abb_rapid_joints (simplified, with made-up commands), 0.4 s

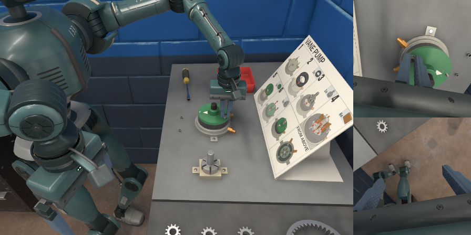R joints -25 128 31 116 -59 76 -139, 385 -287 244, 0 0 -100, 0 -100 0, 110. L joints 105 34 -122 83 106 -68 148, 530 207 87, 0 -1 -100, -97 -26 0, 9. Torso joints 428. Base. Camera 639 -440 636, -31 69 -66, 93 37 -6
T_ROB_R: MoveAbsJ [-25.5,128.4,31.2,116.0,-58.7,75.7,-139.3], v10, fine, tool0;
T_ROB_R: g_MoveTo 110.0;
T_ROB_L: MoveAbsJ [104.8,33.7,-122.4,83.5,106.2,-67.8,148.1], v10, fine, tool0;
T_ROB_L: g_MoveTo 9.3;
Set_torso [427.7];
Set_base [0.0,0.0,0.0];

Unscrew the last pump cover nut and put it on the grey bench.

T_ROB_L: MoveAbsJ [105.1,33.7,-122.4,83.5,106.6,-68.0,150.4], v10, fine, tool0;
T_ROB_L: g_MoveTo 0.3;
